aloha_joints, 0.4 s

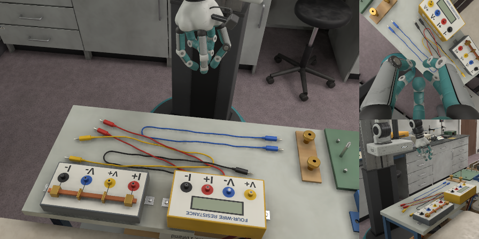R joints -14 8 134 17 28 84, 459 133 261, 16 18 -97, 11 -98 -16, 28, tips 0 -26 146, 26 -8 147, 11 15 146, 12 -17 93, -18 -6 146. Torso joints 786. Base. Camera 1047 287 739, -63 -22 -75, -34 94 1
[-0.236, 0.135, 2.332, 0.296, 0.495, 1.461, 0.17, 0.000, -0.026, 0.146, 0.026, -0.008, 0.147, 0.011, 0.015, 0.146, 0.012, -0.017, 0.093, -0.018, -0.006, 0.146, 0.786, 0.000, 0.000, 0.000]

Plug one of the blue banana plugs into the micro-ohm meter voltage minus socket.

[-0.335, 0.260, 2.291, 0.658, 0.506, 0.961, 0.18, 0.000, -0.026, 0.146, 0.025, -0.009, 0.147, 0.011, 0.015, 0.146, 0.012, -0.017, 0.093, -0.018, -0.006, 0.146, 0.786, 0.000, 0.000, 0.000]
